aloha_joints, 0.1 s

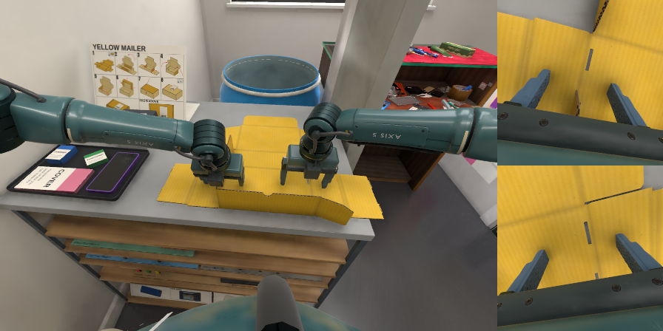R joints 93 26 -106 88 -96 70 -115, 526 -99 866, 17 0 -99, 0 -100 0, 100. L joints 95 32 -111 105 -114 67 -98, 507 115 869, 38 1 -92, 1 -100 0, 85. Torso joints 366. Base. Head 6 43. Camera 110 8 1299, 73 7 -68, 10 -100 0
[1.653, 0.561, -1.933, 1.832, -1.997, 1.162, -1.719, 0.77, 1.615, 0.447, -1.857, 1.541, -1.681, 1.228, -2.012, 0.91, 0.366, 0.000, 0.000, 0.000, 0.100, 0.749]

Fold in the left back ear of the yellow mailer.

[1.630, 0.550, -1.942, 1.803, -2.011, 1.142, -1.725, 0.77, 1.598, 0.440, -1.866, 1.526, -1.683, 1.217, -2.023, 0.91, 0.365, 0.000, 0.000, -0.001, 0.101, 0.750]
